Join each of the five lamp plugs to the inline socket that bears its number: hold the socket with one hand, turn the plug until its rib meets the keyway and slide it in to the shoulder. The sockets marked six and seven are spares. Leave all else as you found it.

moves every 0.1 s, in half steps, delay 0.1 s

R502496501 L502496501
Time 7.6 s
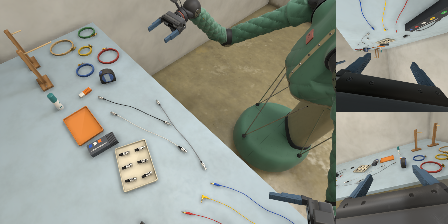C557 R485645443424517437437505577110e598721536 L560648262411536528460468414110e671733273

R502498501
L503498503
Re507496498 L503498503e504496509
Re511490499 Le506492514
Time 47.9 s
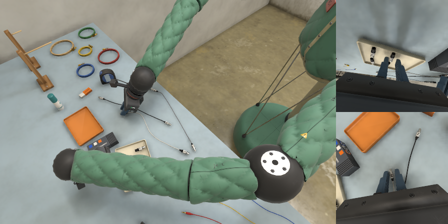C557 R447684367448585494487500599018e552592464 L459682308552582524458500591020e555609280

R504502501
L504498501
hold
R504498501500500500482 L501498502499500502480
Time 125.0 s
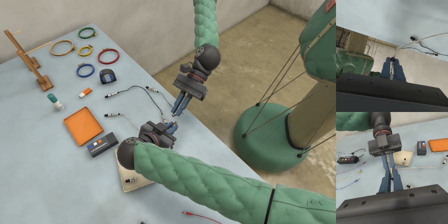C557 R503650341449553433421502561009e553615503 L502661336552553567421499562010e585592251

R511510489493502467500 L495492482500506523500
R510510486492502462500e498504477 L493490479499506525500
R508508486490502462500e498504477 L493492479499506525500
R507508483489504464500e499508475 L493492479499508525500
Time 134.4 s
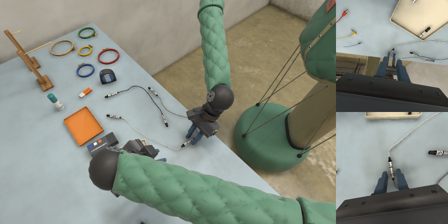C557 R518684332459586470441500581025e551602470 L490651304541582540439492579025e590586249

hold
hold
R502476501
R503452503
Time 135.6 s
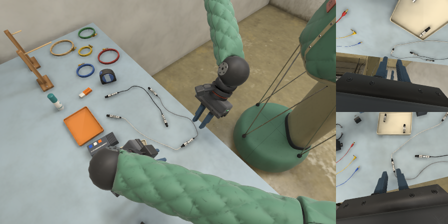C557 R523657336458586470441500581025e551586476 L490651304541582540439492579025e590586249

R507480504
R505488504
hold
hold
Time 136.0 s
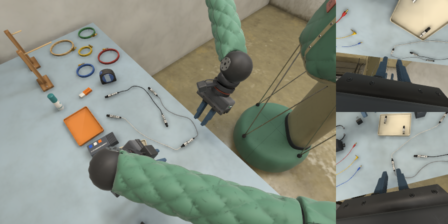C557 R524654336459586470441500581025e551583477 L490651304541582540439492579025e590586249

R502496501
hold
hold
hold
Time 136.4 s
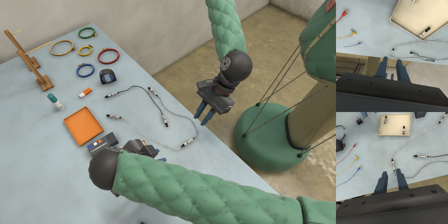C557 R524654336459586470441500581025e551583477 L490651304541582540439492579025e590586249

hold
hold
hold
hold
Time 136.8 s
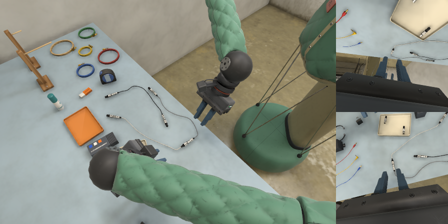C557 R524654336459586470441500581025e551583477 L490651304541582540439492579025e590586249

done
